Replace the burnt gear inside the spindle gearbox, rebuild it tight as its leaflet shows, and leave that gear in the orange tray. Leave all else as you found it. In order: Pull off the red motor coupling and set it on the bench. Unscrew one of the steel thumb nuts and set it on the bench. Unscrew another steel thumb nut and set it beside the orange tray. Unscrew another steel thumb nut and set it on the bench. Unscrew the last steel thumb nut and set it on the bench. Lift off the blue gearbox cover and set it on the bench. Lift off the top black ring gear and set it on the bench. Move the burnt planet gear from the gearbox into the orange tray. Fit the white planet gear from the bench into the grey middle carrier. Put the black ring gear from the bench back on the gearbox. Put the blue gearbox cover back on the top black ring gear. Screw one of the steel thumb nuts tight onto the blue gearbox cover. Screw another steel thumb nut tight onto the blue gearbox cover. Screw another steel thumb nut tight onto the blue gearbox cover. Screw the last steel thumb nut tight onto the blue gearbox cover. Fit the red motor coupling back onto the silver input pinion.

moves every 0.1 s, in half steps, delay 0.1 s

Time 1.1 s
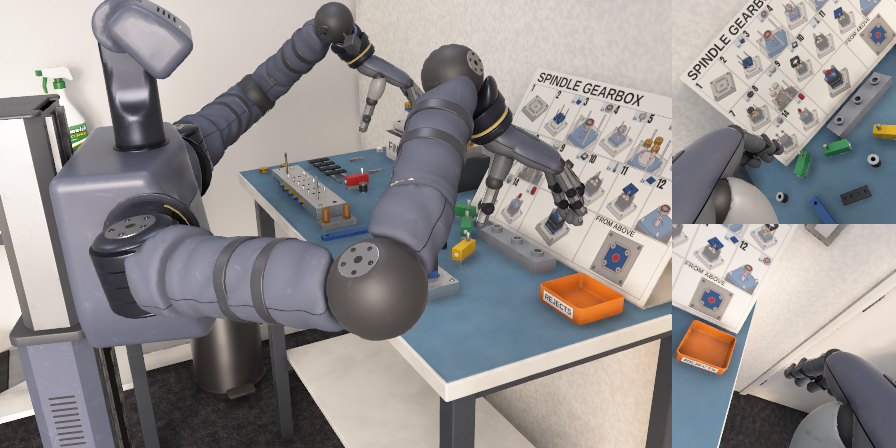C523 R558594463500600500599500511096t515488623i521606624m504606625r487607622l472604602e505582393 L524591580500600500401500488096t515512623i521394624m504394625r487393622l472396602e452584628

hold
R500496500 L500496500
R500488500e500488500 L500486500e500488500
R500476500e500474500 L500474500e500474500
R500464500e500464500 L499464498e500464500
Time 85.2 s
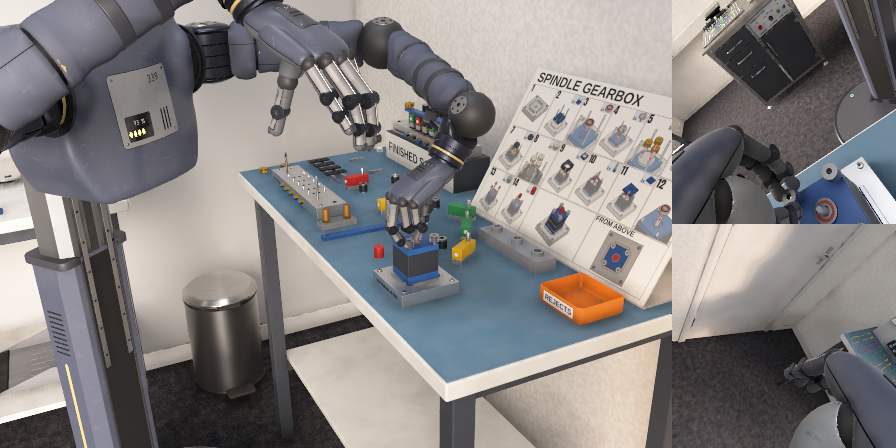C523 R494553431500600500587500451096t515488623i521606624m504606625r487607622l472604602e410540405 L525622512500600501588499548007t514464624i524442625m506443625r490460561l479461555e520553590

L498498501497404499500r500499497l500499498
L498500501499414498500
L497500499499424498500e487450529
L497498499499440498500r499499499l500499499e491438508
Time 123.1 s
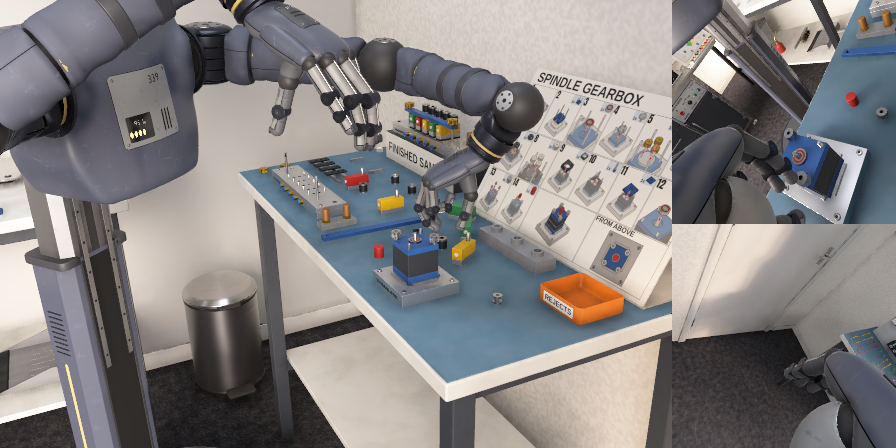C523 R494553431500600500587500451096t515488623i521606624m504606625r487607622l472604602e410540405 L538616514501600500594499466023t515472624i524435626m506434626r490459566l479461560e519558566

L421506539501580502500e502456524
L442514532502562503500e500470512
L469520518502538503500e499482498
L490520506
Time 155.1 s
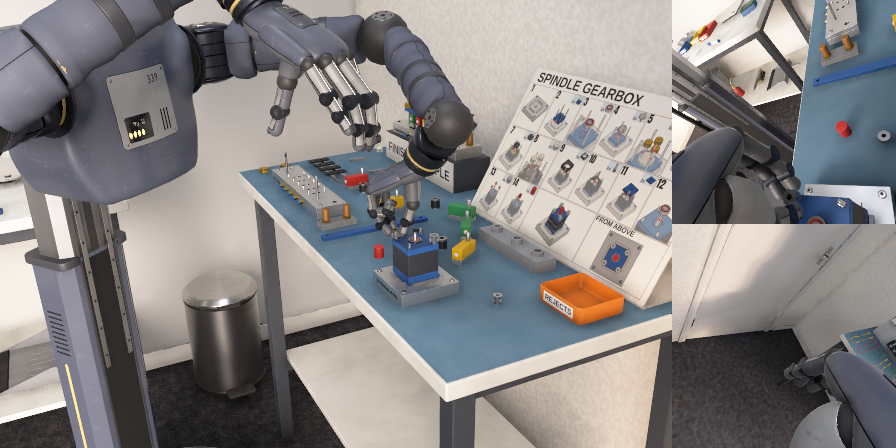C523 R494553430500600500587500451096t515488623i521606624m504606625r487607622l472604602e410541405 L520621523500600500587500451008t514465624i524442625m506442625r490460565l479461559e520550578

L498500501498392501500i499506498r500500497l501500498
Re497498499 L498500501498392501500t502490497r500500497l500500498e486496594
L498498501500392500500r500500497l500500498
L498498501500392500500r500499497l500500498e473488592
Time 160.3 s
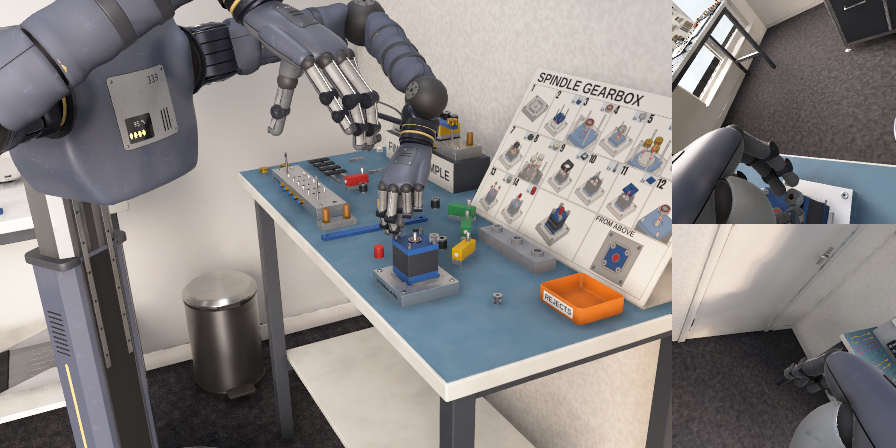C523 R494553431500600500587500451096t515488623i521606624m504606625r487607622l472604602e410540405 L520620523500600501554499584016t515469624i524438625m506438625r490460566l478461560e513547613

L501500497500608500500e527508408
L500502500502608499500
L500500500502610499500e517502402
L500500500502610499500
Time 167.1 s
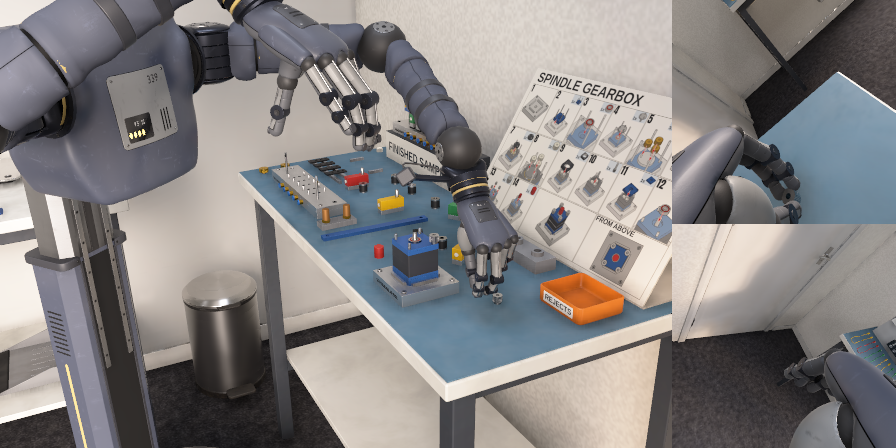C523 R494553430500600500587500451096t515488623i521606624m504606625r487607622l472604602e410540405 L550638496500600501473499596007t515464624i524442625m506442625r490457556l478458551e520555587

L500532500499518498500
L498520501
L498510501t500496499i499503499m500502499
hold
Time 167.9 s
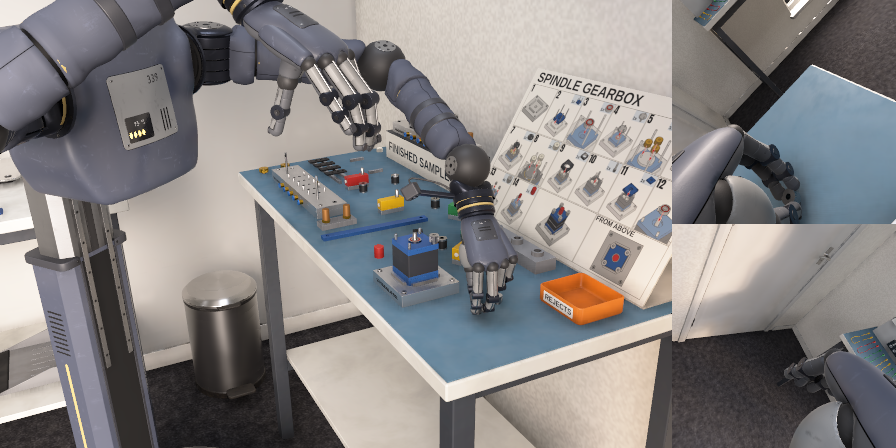C523 R494553430500600500587500451096t515488623i521606624m504606625r487607622l472604602e410540405 L550644495500600500485500599008t515465624i523442625m506442625r490457556l478458551e519564586

Lt500498500i500501500m500501500
Lt500501500i500499500m500499500
Lt500502500i500498500m500498500
Lt500503500i500497500m500497500
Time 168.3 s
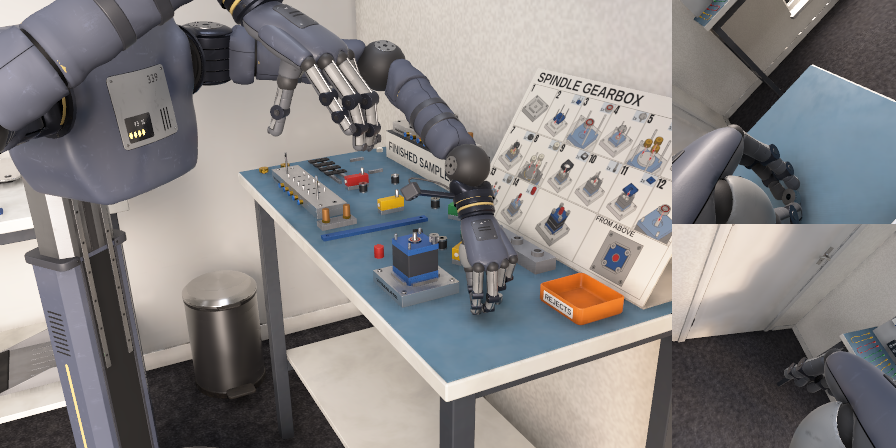C523 R494553430500600500587500451096t515488623i521606624m504606625r487607622l472604602e410540405 L550644495500600500485500599010t515466624i524441625m506441625r490457556l478458551e519564586

Lt500504500i500496500m500496500
Lt500505500i500495500m500495500r500502503l501502502
L500498500r500501503l500501503
Lr500502507l501502506
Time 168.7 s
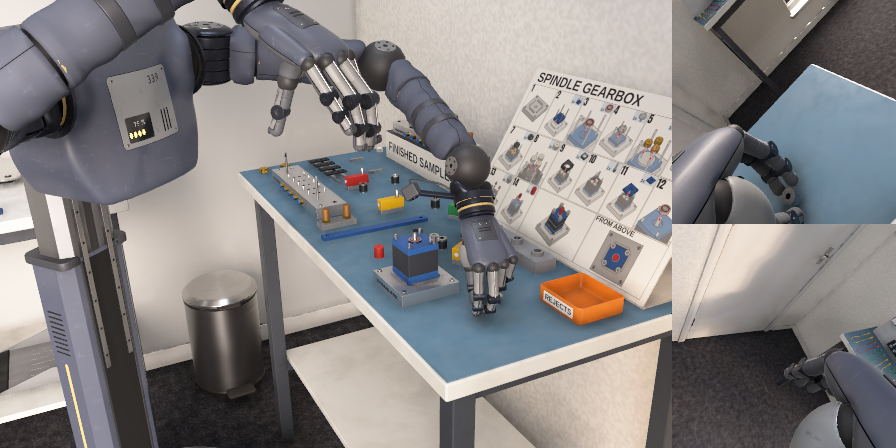C523 R494553430500600500587500451096t515488623i521606624m504606625r487607622l472604602e410540405 L550644496500600500485500599020t514471624i524436625m506436625r490458558l478459552e519564586

Ll500501504
Lm501499500r500500504
L500498500r500500502l500500502
L500496500r500500502
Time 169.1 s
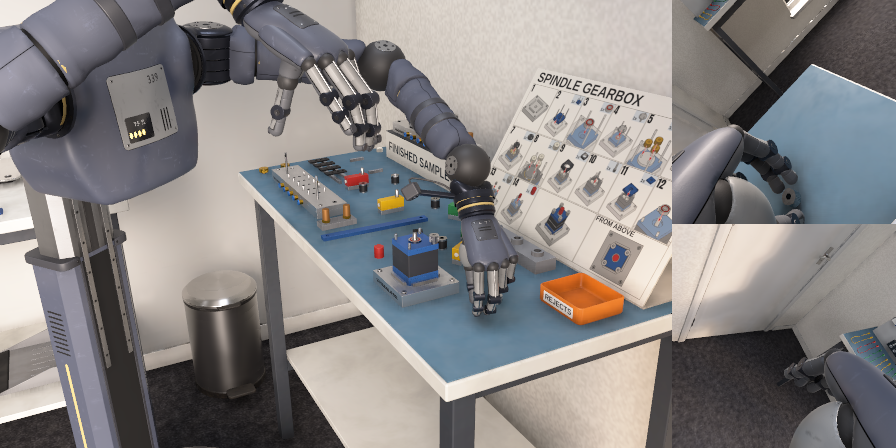C523 R494553430500600500587500451096t515488623i521606624m504606625r487607622l472604602e410540405 L550644496500600500485500599022t514472624i524435625m506435625r490459564l478460557e519564586

L498488501
L498478501500502500500r500501501l501500501
L500466500500522500500
L500452500500548500500e500506493
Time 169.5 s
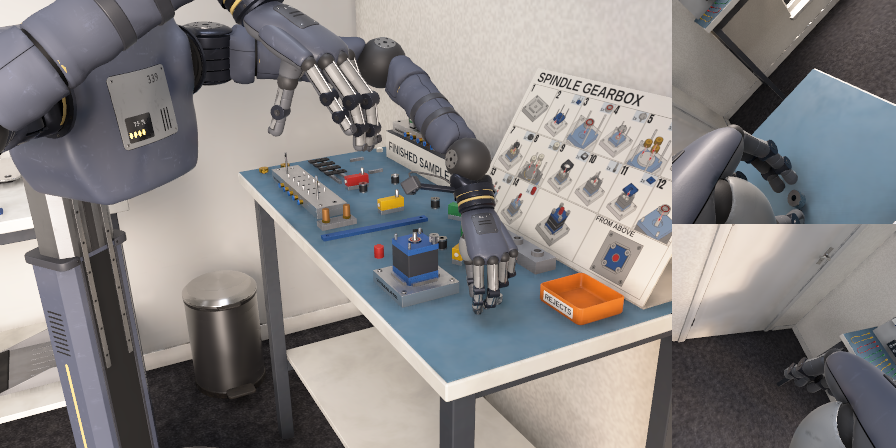C523 R494553430500600500587500451096t515488623i521606624m504606625r487607622l472604602e410540405 L550640496500600500487500599022t514472624i524435625m507434625r490460566l479461559e519563587

L500440500501570502500l500500501e501504474
L499430498501584502500e504500447
L497432502500590500500t501500500e504494431
L493438509498590501500e499486427
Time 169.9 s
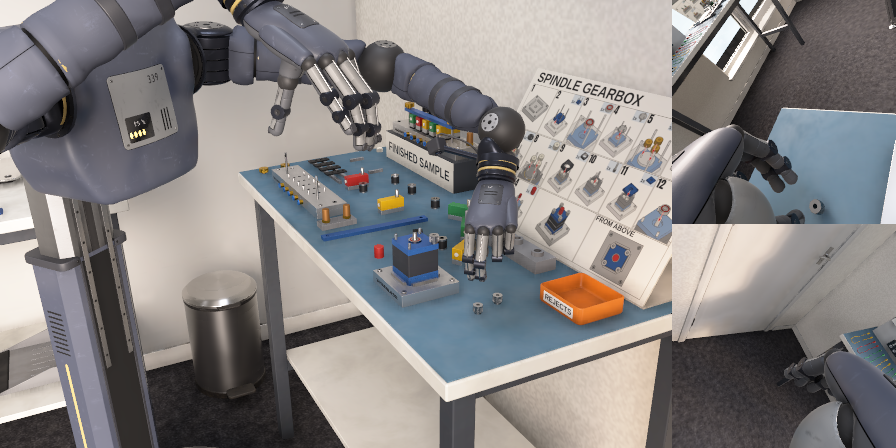C523 R494553431500600500587500451096t515488623i521606624m504606625r487607622l472604602e410540405 L550627496500600500541500591022t514472624i524435625m507434625r490460566l479461560e520563582

L484450521501590502500e498480425
L478460529503590501500
L469476541503590501500
L464488553501590502500
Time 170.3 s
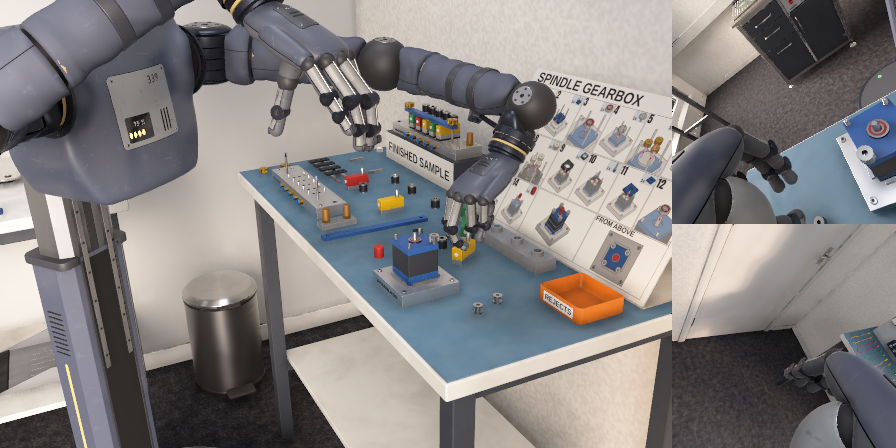C523 R494553430500600500587500451096t515488623i521606624m504606625r487607622l472604602e410540405 L546616501500600499590500544022t515472624i524435625m507434625r490460566l479461560e519560567

L460498558503588501500e501490502
L460502558502584499500e505486513
L468508549503570501500
L477512536503552501500
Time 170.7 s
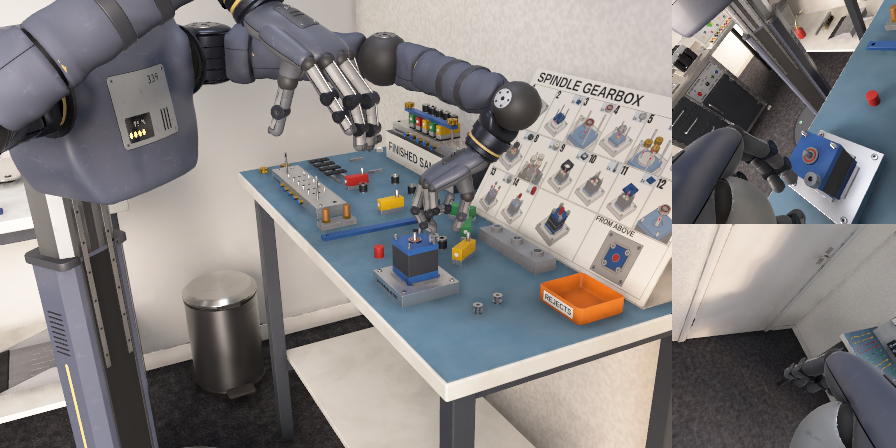C523 R494553430500600500587500451096t515488623i521606624m504606625r487607622l472604602e410540405 L538616513500600499598500481022t515472624i524435625m507434625r490460566l479461560e519558568

L486518520503530501500
L495518507
L500518500
L500518500
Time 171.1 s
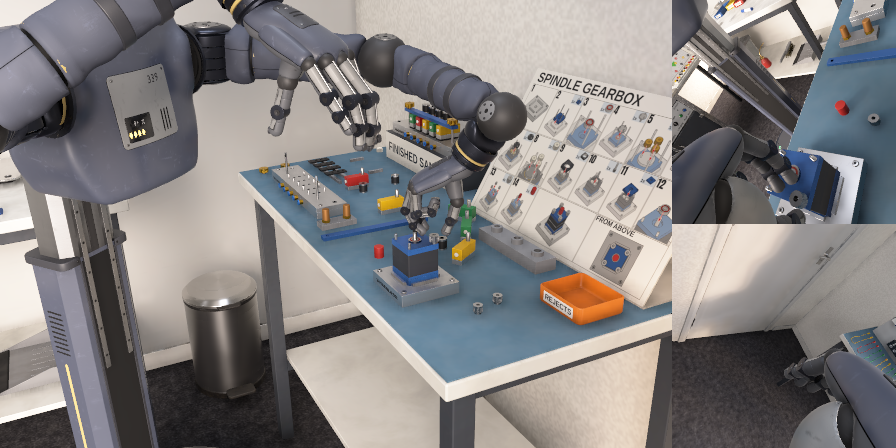C523 R494553430500600500587500451096t515488623i521606624m504606625r487607622l472604602e410540405 L535620517499600500593501463022t515472624i524435625m507434625r490460566l479461560e519559570

hold
L500504500
L500500500
hold
Lt500498500i500501500m500501500
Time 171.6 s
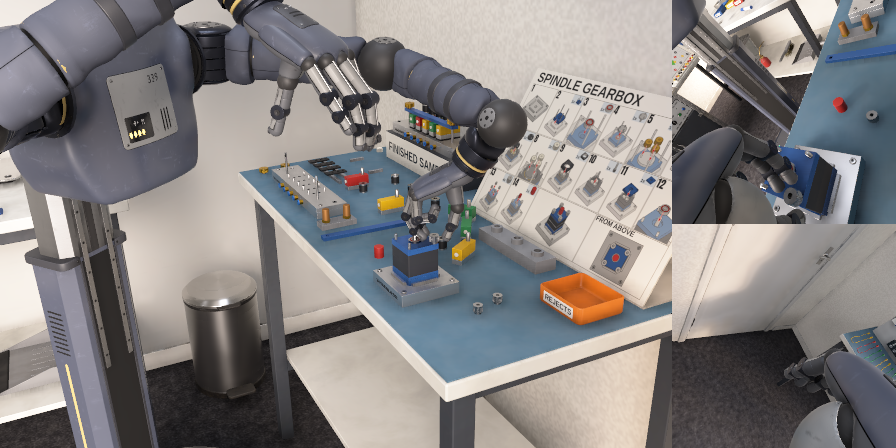C523 R494553430500600500587500451096t515488623i521606624m504606625r487607622l472604602e410540405 L535622517499600500593501463022t515472624i524435625m507434625r490460566l479461560e519560569

Lt500496500i500504500m500504500
L498500501500498500500t500496500
L499500503500494500500t500496500i500504500m500504500
L499500503500490500500t500496500i500504500m500504500
L501500502500480500500t500496500i500504500m500504500
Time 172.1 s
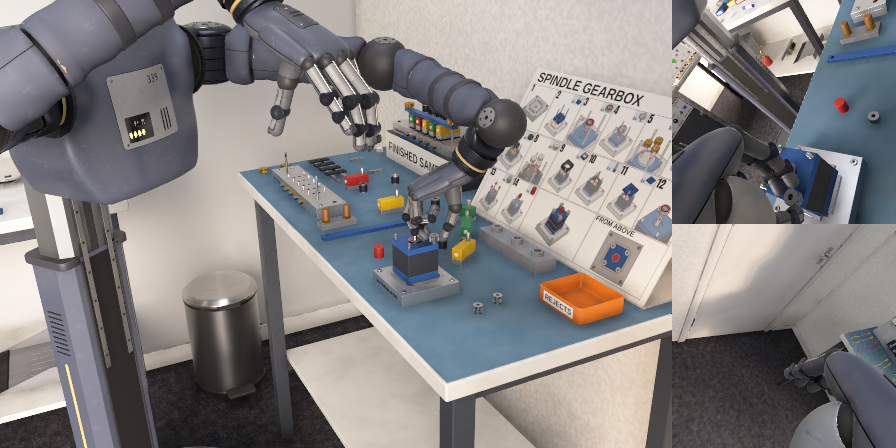C523 R494553430500600500587500451096t515488623i521606624m504606625r487607622l472604602e410540405 L535622517499600500594501465014t515468624i524439625m507438625r490460566l479461560e519560570

L500500500500468500500t500501500i500504500m500504500
L498500501499442498500t500499500i500501500m500499500e504498546
L499500503499412498500t501495498i499501499m499501499l500500499
L501498502500396500500t501489497i499503499m499502499r500500498l500500497
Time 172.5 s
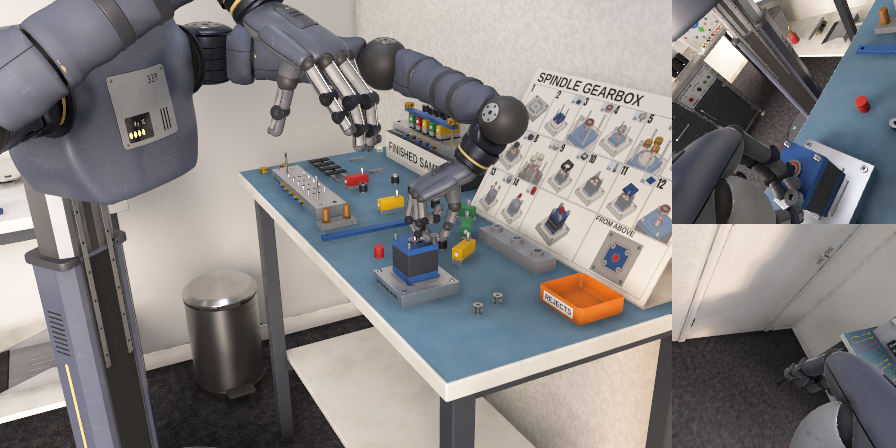C523 R494553430500600500587500451096t515488623i521606624m504606625r487607622l472604602e410540405 L535622517500600500600500492011t515468625i524442626m507442625r490460566l479461560e520561576

L501498502498392501500t501488496i499505498m500504498r500500497e491500603
L498498501498392501500r500500497l501500497
L497498499499394498500t502491497i499506498m500504498r500500497e478486601
L497498499499400498500r500500497l501499498
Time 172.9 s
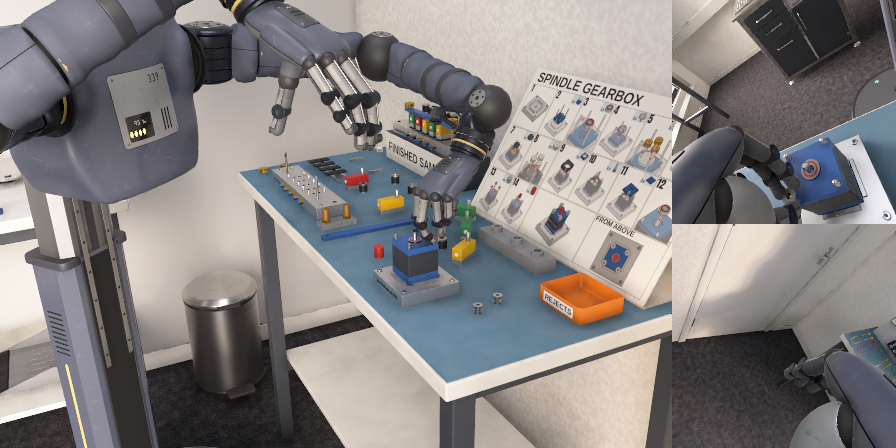C523 R494553431500600500587500451096t515488623i521606624m504606625r487607622l472604602e410540405 L535622517500600501575500567007t514464624i524442625m506442624r490460563l479461557e518561597

L497498499497408499500r500500497l500499498e477474571
L497498499497418499500m500504499r500500497l500500498
L497498499500430500500r500499497l500500498e489468532
L497498499500436500500
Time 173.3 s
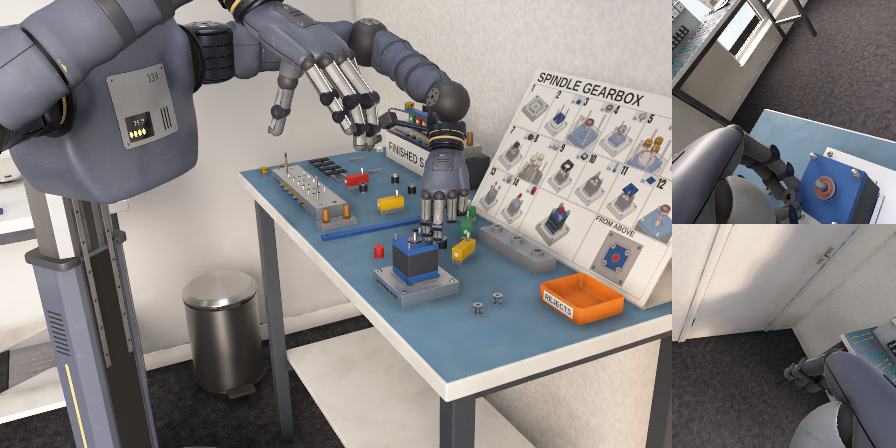C523 R494553431500600500587500451096t515488623i521606624m504606625r487607622l472604602e410540405 L535622517500600501514499599007t514464624i524442625m506442624r490460559l479460554e513556612

L499498498500440500500t503490497l500499498e496474509
L497498499500440500500r499499499
L497498499500440500500e501488497
L497500499502440499500
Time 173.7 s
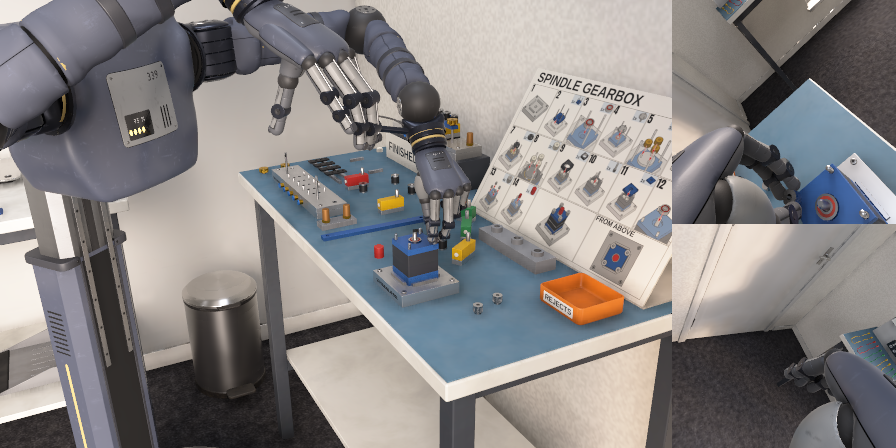C523 R494553430500600500587500451096t515488623i521606624m504606625r487607622l472604602e410540405 L535622517499600500467499594007t515464624i524442625m506442625r490459557l478459552e512550615

L497500499502434499500r500499499l500499499
L499498498502422499500
L499498498502410499500e522512450
L499500498502400499500
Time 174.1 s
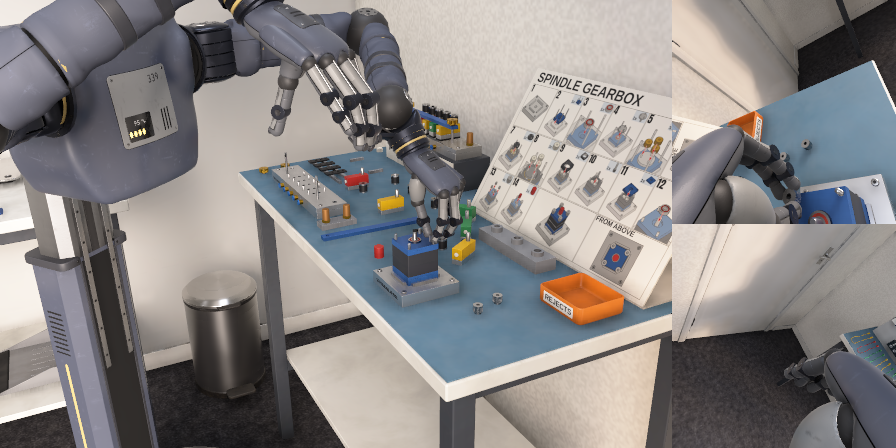C523 R494553430500600500587500451096t515488623i521606624m504606625r487607622l472604602e410540405 L535622517499600500425499566007t515464624i524442625m506442625r490458556l478458551e514552612

L501498497502394499500e527510408
L501498497503392498500
L502498499503392498500e517518398
L502498499502392499500e510514402
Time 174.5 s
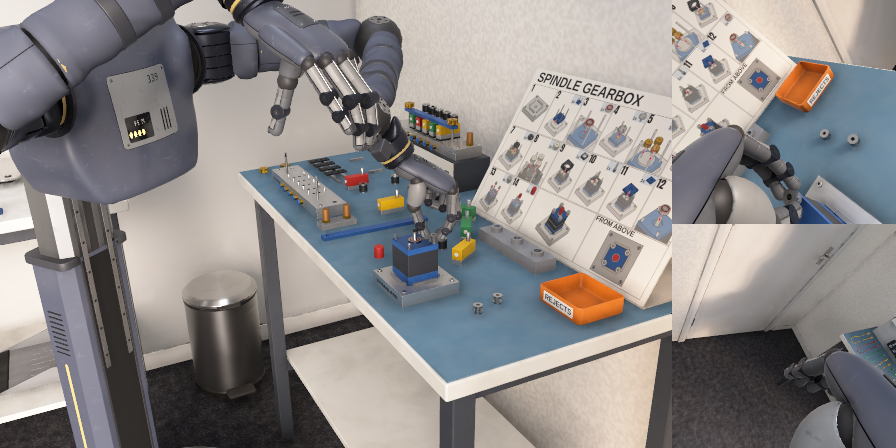C523 R494553430500600500587500451096t515488623i521606624m504606625r487607622l472604602e410540405 L535622517499600499400499493007t515464624i524442625m506442625r490458556l478458551e519555594

L500500500503392501500e506488406
Re503504501 L500500500505392501500e500462405
L500498500505396501500e492450412
L500498500503418501500e491458438
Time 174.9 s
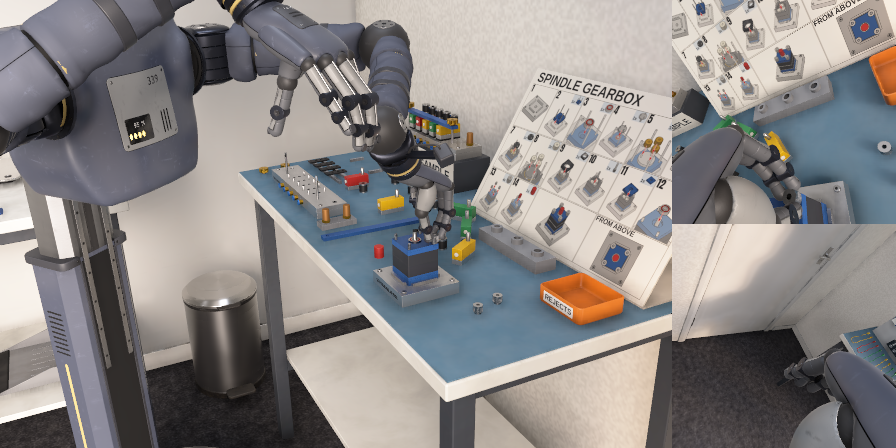C523 R494553430500600500587500451096t515488623i521606624m504606625r487607622l472604602e410541405 L535622517500600499437499423007t515465624i524442625m506443624r490458556l478458551e520552574

L500498500502448499500e493476465
L501498502500474500500
L501498502
hold
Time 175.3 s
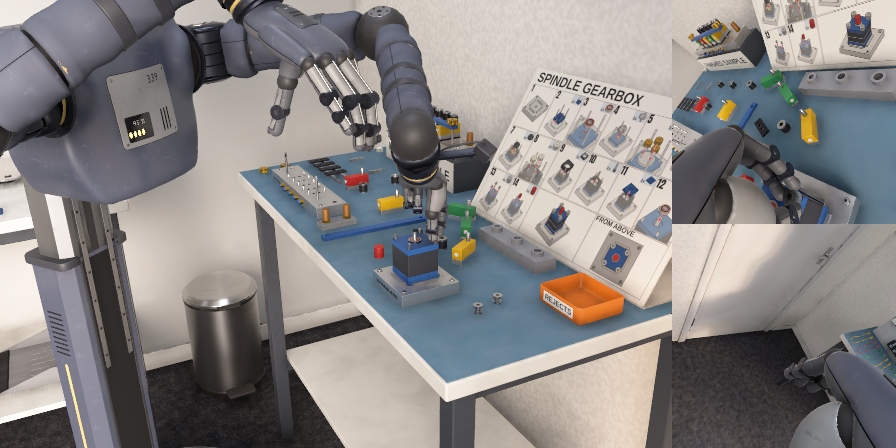C523 R494553430500600500587500451096t515488623i521606624m504606625r487607622l472604602e410541405 L535622517500600500475500403007t515464624i524442625m506443625r490458556l478458551e519547565

hold
L501496502501502502500t501495499i499503499m500502499r500499500e498486497
L501496502500506500500t500499500i500501500m500501500r500499500e498482497
L500494500500518500500t500501500i500499500m500499500r500501500e497476499
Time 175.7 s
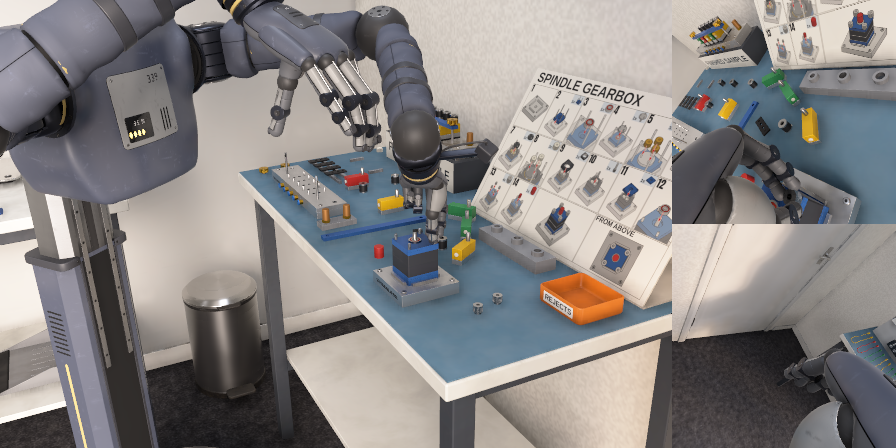C523 R494553430500600500587500451096t515488623i521606624m504606625r487607622l472604602e410541405 L535621517499600500475500403008t515465624i524442625m506443625r490458556l478458551e519546565

L500492500500536500500t500502500i500497500m500497500r500501500
L500494500500566500500
L498498501500594500500
L498500501500606500500t500501500i500498500m500498500r500501502l500501502
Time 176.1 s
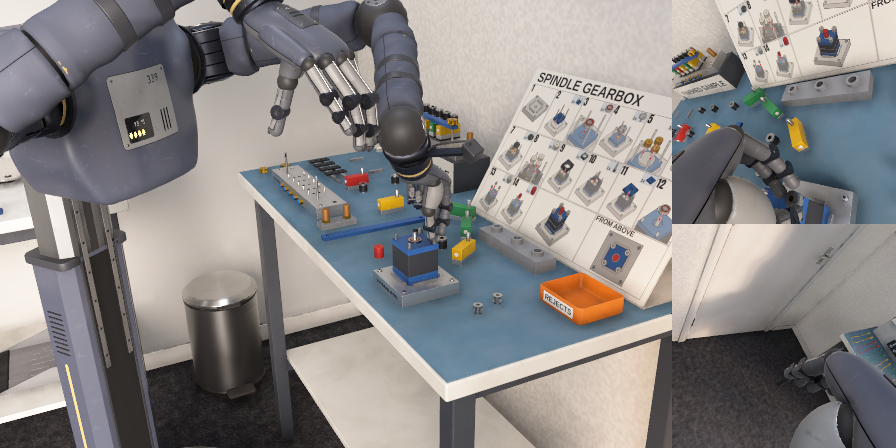C523 R494553430500600500587500451096t515488623i521606624m504606625r487607622l472604602e410541405 L535620517500600500448500415012t515467624i524439625m506440625r490458556l478458551e519541568

L499500503498608501500t500501500r500501506l500501503
L498500501498606501500t500501500m500498500l501502506e497480585
L498500501498606501500t500501500l501501503
L498500501498608501500r500500502e487516609
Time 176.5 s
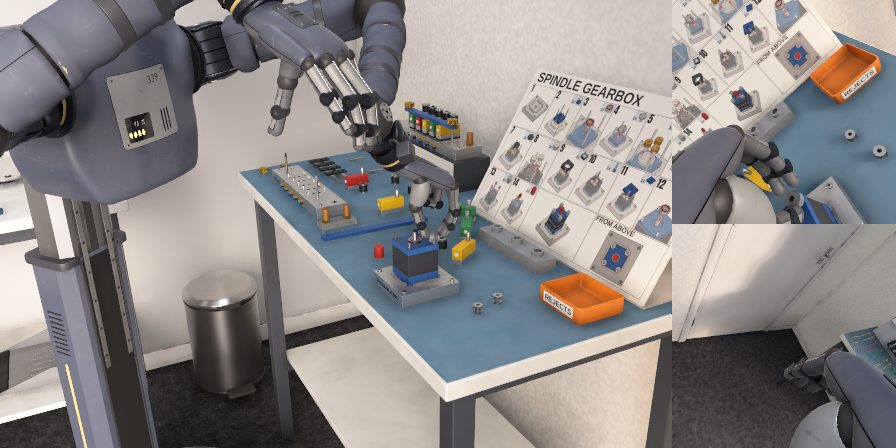C523 R494553430500600500587500451096t515488623i521606624m504606625r487607622l472604602e410541405 L535620517499600500402500480015t515468624i524438625m506438625r490460561l478459554e519537584

L498500501497606499500r500500502l500500502
L501500502497600499500r500500502
L501500502498594501500r500500502
L501500502498578501500r500500502l500500502
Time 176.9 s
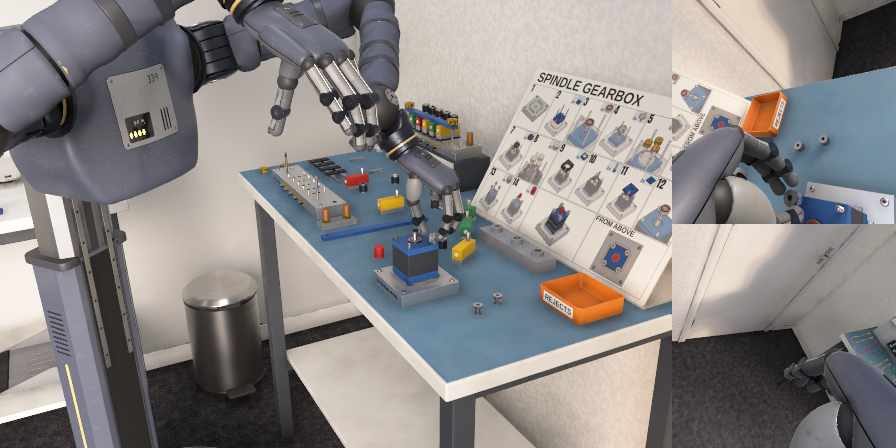C523 R494553431500600500587500451096t515488623i521606624m504606625r487607622l472604602e410541405 L535620517500600501417499556016t515469624i524438625m506437625r490460564l478460557e515539605

L503498501498560501500
L502500499498550501500
L502500499498548501500l501501501
L504498500500548500500e500510504
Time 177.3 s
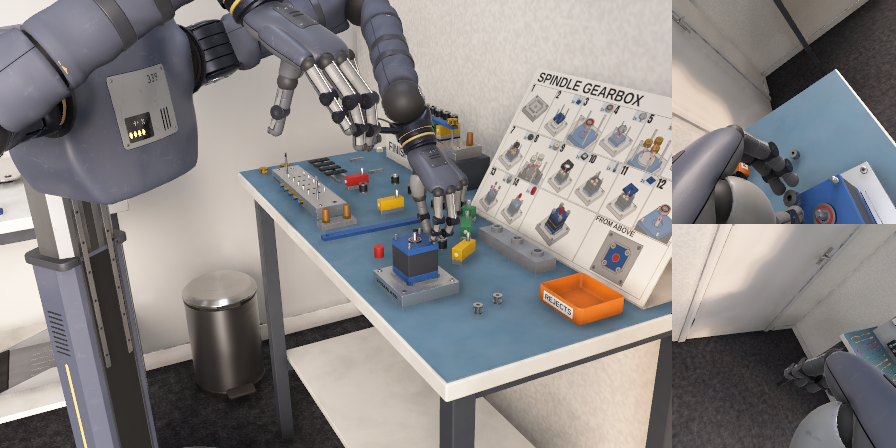C523 R494553430500600500587500451096t515488623i521606624m504606625r487607622l472604602e410541405 L535621517500600501455499590016t515469624i524438625m506437625r490460566l478460559e513536609

L503498501499548498500e501544518
L501502502500550500500e503558517
L501502502500552500500
L500500500500554500500
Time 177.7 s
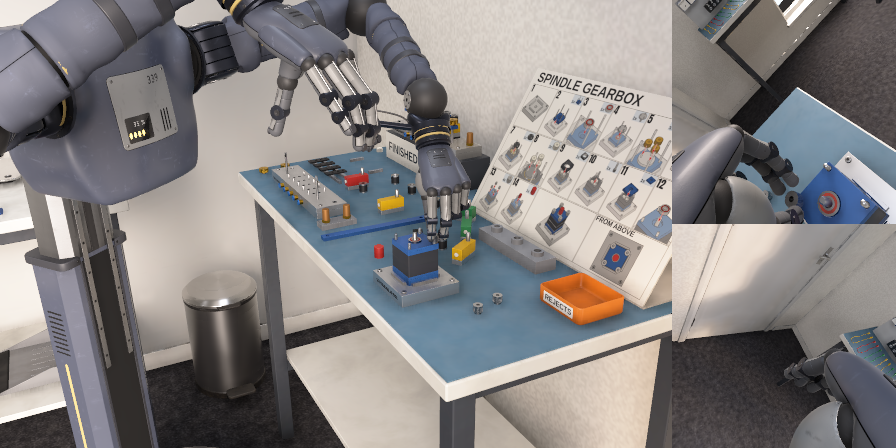C523 R494553430500600500587500451096t515488623i521606624m504606625r487607622l472604602e410541405 L535620517500600501491499600016t515469624i524438625m506437625r490460566l479461560e513543611

L500498500500568500500
L500500500498582501500
L499502498498594501500e523526436
L501500497500602500500
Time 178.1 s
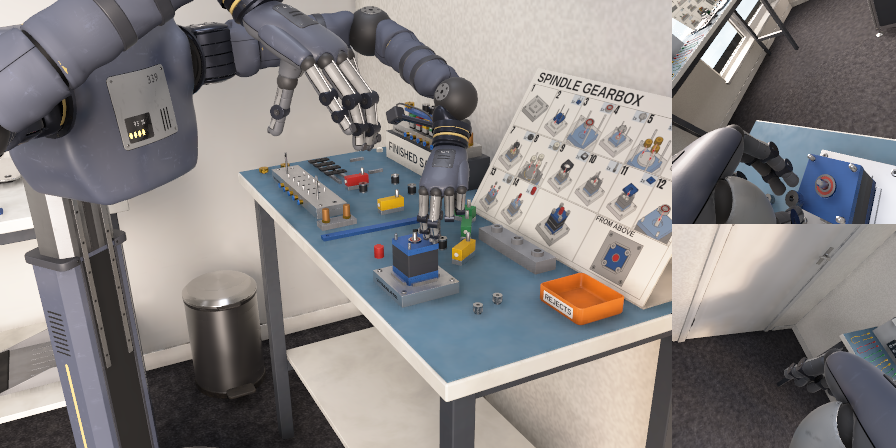C523 R494553430500600500587500451096t515488623i521606624m504606625r487607622l472604602e410541405 L535620517500600500541500591016t515469624i524438625m506437625r490460566l479461560e516552607

L501500497500606500500
L500504500502608499500e514510397
L500504500502610499500
L500502500502610499500e500498401
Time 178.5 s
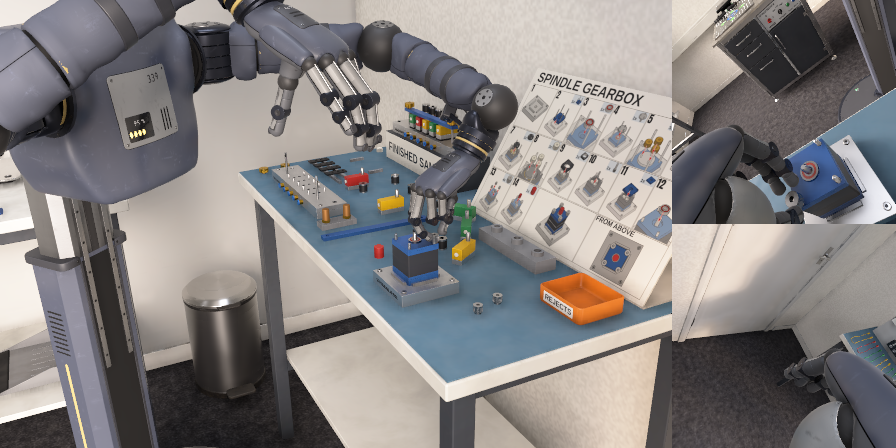C523 R494553430500600500587500451096t515488623i521606624m504606625r487607622l472604602e410541405 L535621517499600499594501535016t515469624i524438625m506437625r490460566l479461560e520555587

L500504500502592499500
L502502499501562497500
L503504501501536497500
hold
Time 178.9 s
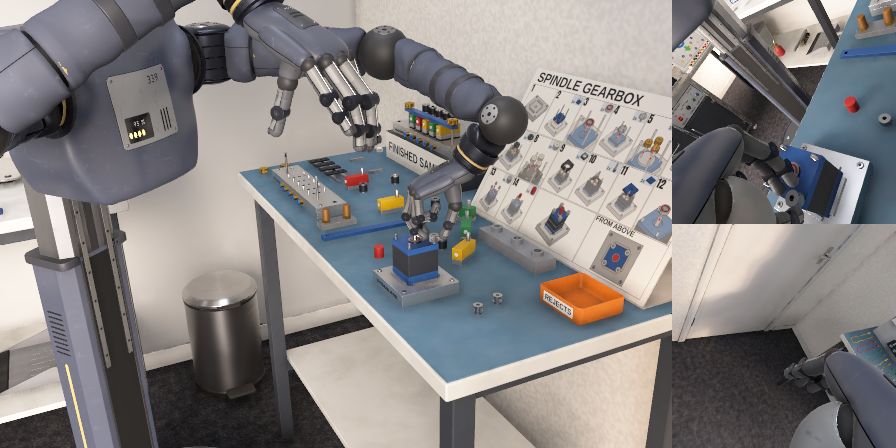C523 R494553430500600500587500451096t515488623i521606624m504606625r487607622l472604602e410541405 L535621517499600499595501469016t515469624i524438625m506437625r490460566l479461560e520556570

hold
L500500500502500499500
hold
Lt500496500i500505500m500504500
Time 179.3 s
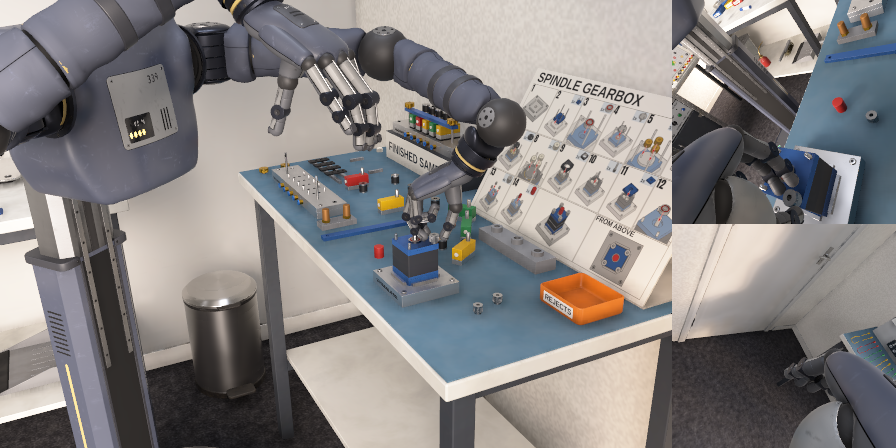C523 R494553431500600500587500451096t515488623i521606624m504606625r487607622l472604602e410541405 L535622517500600500593500463016t515469624i524438625m506437625r490460566l479461560e519556569

L500500500500496500500
L500500500500490500500t500496500i500505500m500504500
L499500503500480500500t500501500i500501500m500504500e503494510
L499500503500456500500m500504501
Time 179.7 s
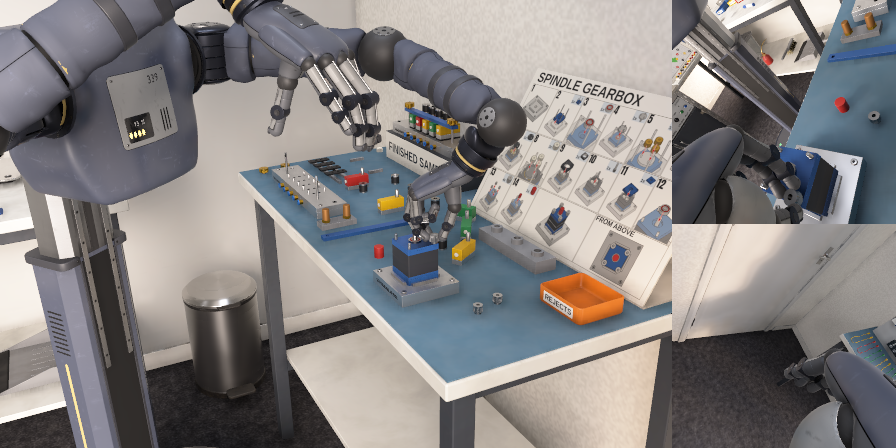C523 R494553430500600500587500451096t515488623i521606624m504606625r487607622l472604602e410541405 L535621517500600500594500466010t515466624i524441626m506441625r490460566l479461560e520556569

L501500502500422500500m500502500
L501500502500400500500t501494499i499503499m500501499l500500499e503502584
L501500502500392500500t501490497i499506498m500503497r500500498l500500498
Re500500500 L499498503499390498500t502487496i499506498m499505497r500500497l500500497e489490608
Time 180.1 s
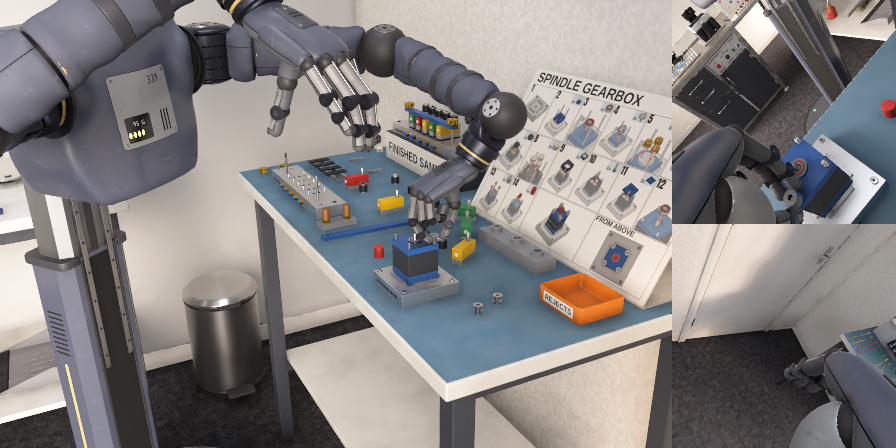C523 R494553430500600500587500451096t515488623i521606624m504606625r487607622l472604602e410541405 L535622517500600501598500518010t514467624i524442626m507442626r490460566l479461560e520556581

L499498503499390498500i499506498r500500497l501500497
Re500500500 L498498501498394501500t503490497r500500497e478480594
L498498501497404499500r500500497l501499498
L498498501499414498500r500500497l500500498
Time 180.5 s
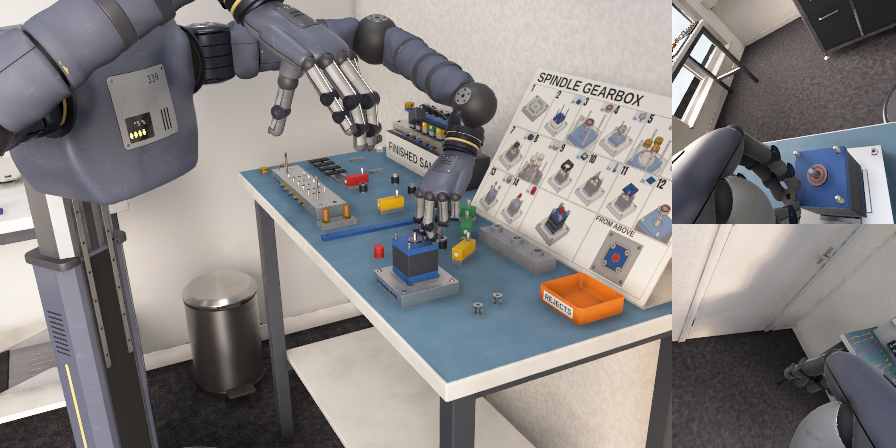C523 R494553430500600500587500451096t515488623i521606624m504606625r487607622l472604602e410541405 L535622517500600501553499585007t514465624i524443625m506443625r490460562l479461556e517553603

L497498499499428498500e486458531
L497498499499442498500r500499497l500500498
L499498498500448500500
L497498499500450500500
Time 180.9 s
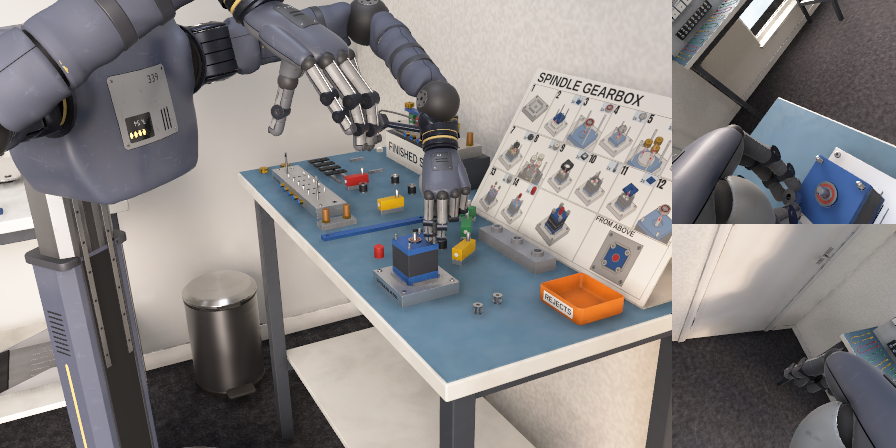C523 R494553430500600500587500451096t515488623i521606624m504606625r487607622l472604602e410541405 L535622517500600501500499600007t514465624i524443625m506443625r490460559l479461554e514545611

L497498499500450500500r499499498l500499499e497478502
L497498499500450500500l500499499e498506508
L497498499500450500500l500499499e500528507
L497498499500448500500r500499499l500499499e501538506
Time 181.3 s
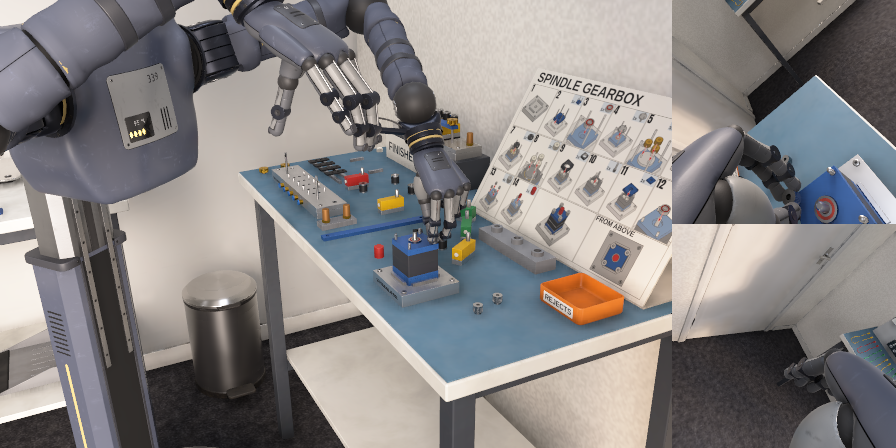C523 R494553430500600500587500451096t515488623i521606624m504606625r487607622l472604602e410541405 L535622517500600501463499593006t514465624i524443625m506443625r490458557l479460552e513541612

L498498501500438500500i498506498e504546502
L498498501502420499500r500499499
L500498500502404499500
L499498498502396499500
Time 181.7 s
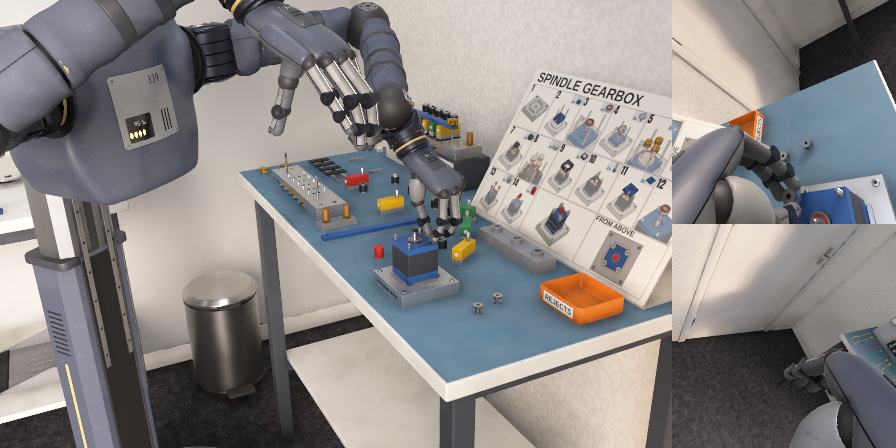C523 R494553431500600500587500451096t515488623i521606624m504606625r487607622l472604602e410541405 L535622517499600500424499564007t514464624i524443625m506443625r490457556l478459551e514549611

L499498498502392499500e526514406
L501498497502390499500
L502498499502388499500e516514396
L500498500503388501500
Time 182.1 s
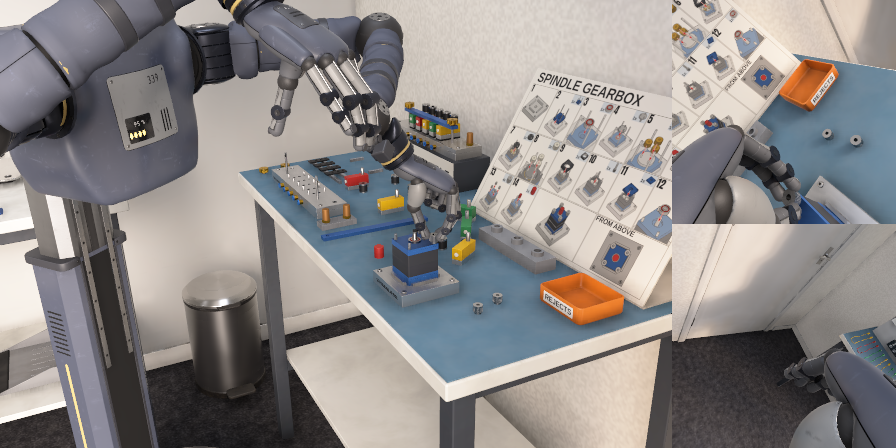C523 R494553430500600500587500451096t515488623i521606624m504606625r487607622l472604602e410541405 L535622517500600499401499490007t514465624i523443625m506443625r490457556l478459551e519553593

L499500498504390502500e503496406
Re500498500 L499500498504390502500e497460407
L498498501503400501500m500503499e492448419
L498496501503426501500e492466447
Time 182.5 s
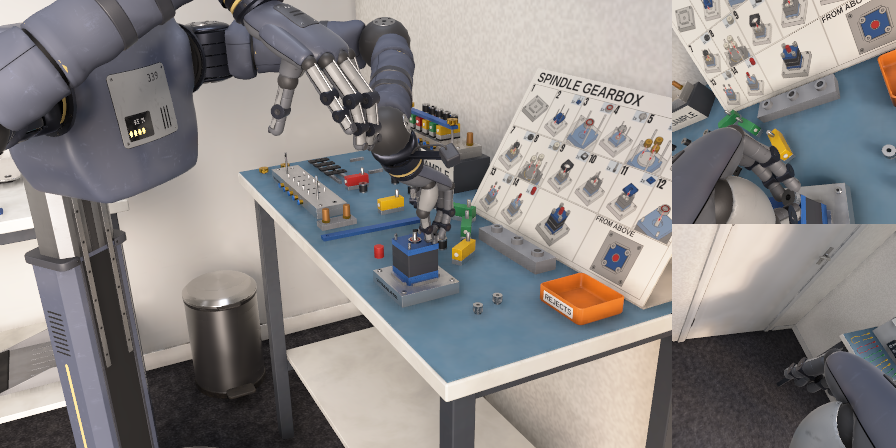C523 R494553431500600500587500451096t515488623i521606624m504606625r487607622l472604602e410540405 L535622517500600499441499419007t513465624i523443625m506443625r490457556l478459551e520551573

L500498500503456501500e493480469
L500498500501480502500
Lt503493498i499505498m501502499
hold
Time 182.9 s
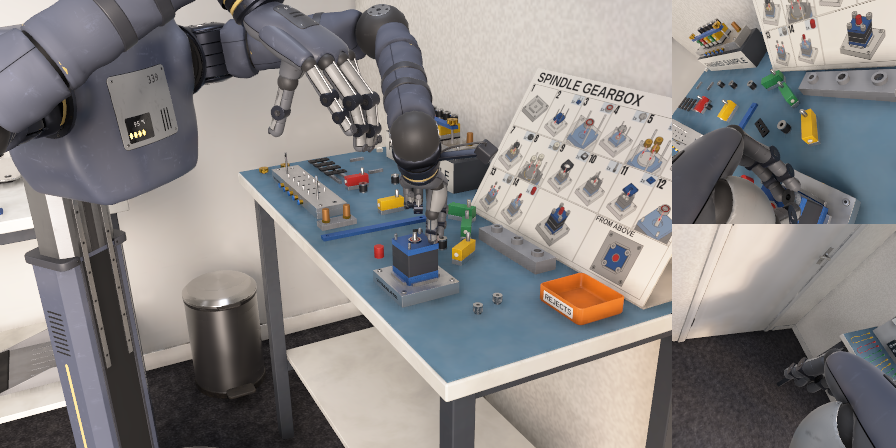C523 R494553430500600500587500451096t515488623i521606624m504606625r487607622l472604602e410541405 L535622517500600500476500403007t513465624i523443625m506443625r490457556l478459551e519546565

hold
hold
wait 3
L500496500500502500500t502495499i499503499m500502499
L498494501500506500500t501499500i500501500m500501500
